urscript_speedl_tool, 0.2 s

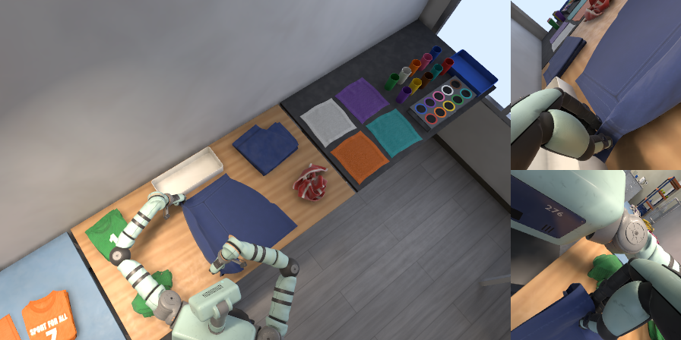R -80 1682 225, -1 100 0, -81 -1 -59, 0, tips 9 25 104, 17 36 103, 3 39 106. L -285 1796 573, 0 100 0, -81 0 -59, 1, tips 14 -33 104, 17 -48 105, 4 -46 105. Base. Camera 2662, 5 92 39, 100 -5 0

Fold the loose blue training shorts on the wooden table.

speedl(in_tool([-0.002, -0.096, -0.085, 0.00, 0.00, 0.00]), a=5) # right
rq_move(255) # right
set_thumb([0.000, 0.000, 0.000]) # right
set_index([0.000, 0.000, 0.000]) # right
set_middle([0.000, 0.000, 0.000]) # right
speedl(in_tool([-0.003, -0.025, -0.028, 0.00, 0.00, 0.00]), a=5) # left
rq_move(255) # left
set_thumb([0.000, 0.000, 0.000]) # left
set_index([0.000, 0.000, 0.000]) # left
set_middle([0.000, 0.000, 0.000]) # left
set_base([0.000, 0.000, 0.00])
